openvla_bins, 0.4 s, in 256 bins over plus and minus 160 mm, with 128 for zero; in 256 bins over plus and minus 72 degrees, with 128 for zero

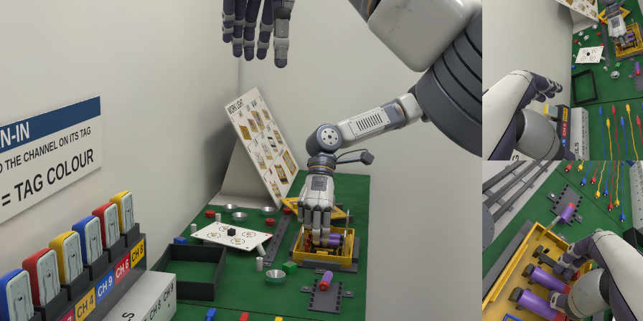R 181 172 1329, -2 97 25, -23 24 -95, 21, tips 15 29 125, 23 65 126, 6 64 125, -10 40 62, -21 40 55. L 35 -138 768, -2 97 25, 22 25 -94, 96, tips 15 12 123, 21 -106 124, 4 -106 125, -13 -107 122, -28 -104 102. Base. Camera 538, 2 -97 -25

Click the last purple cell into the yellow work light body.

128 108 122 128 127 128 73 128 126 128 128 131 128 128 130 128 128 128 130 128 128 130 128 128 128 128 128 128 255 128 128 128 128 128 128 128 128 128 128 128 128 128 128 128 128 128 128
